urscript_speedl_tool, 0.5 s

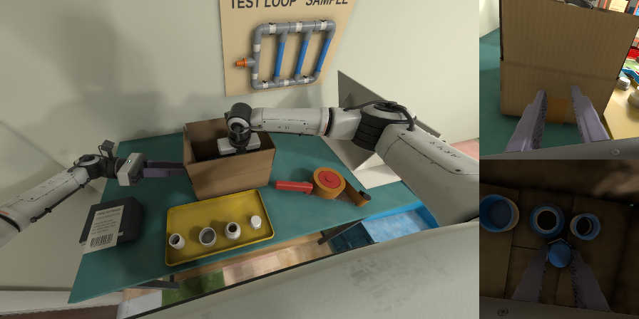R -8 503 384, -4 99 15, 97 0 25, 31. L -207 450 335, 96 24 16, 24 -32 -92, 35. Base. Head -14 50. Camera 1337, 0 77 64, 100 0 0

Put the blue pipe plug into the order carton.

speedl(in_tool([-0.001, 0.000, 0.003, 0.00, 0.00, 0.00]), a=5) # right
rq_move(172) # right
speedl(in_tool([0.000, 0.000, 0.000, 0.00, 0.00, 0.00]), a=5) # left
rq_move(185) # left
set_base([0.000, 0.000, 0.000])
set_head([0.00, 0.00])
